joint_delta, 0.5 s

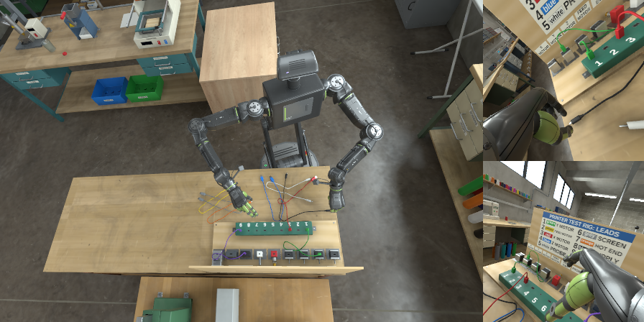R joints 71 93 -81 108 121 -12 -10, 499 -381 224, 42 45 -79, 88 0 47, 96, tips 15 -11 123, 22 105 125, 6 99 126, -10 40 66, -21 39 59. L joints 69 21 -83 85 41 -64 56, 577 24 54, 1 0 -100, -97 24 0, 10, tips 15 -29 125, 15 -64 126, 7 -44 75, -10 -40 66, -21 -39 60. Torso joints 465. Base. Camera 886 -349 1492, -46 -1 -89, 26 96 -15

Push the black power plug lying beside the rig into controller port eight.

R500500500500500500500477t500516501i501487500m501492499r500500500l500500500 L483479496448489534486499t500500500i499500500m500500500r500500500l501500500 B500500500
